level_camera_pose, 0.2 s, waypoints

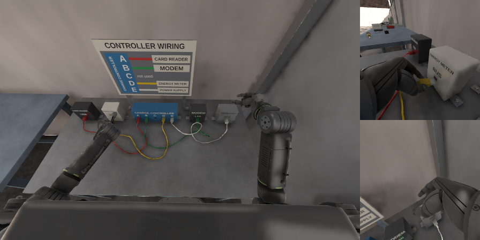R 244 400 392, -60 53 60, 70 0 71, 18, tips 13 18 105, 12 61 105, 5 36 62, -9 34 55, -18 32 50. L -398 615 415, 4 76 65, 99 5 -11, 5, tips 11 -26 104, 14 -49 105, 6 -38 52, -9 -36 47, -18 -35 42. Base. Camera 665, 0 82 57, 100 0 0
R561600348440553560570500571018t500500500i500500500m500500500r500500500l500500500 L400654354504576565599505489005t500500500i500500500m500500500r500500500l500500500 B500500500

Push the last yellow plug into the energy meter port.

Rl501500499 L400654354504576565599504489000t504476490i505525487
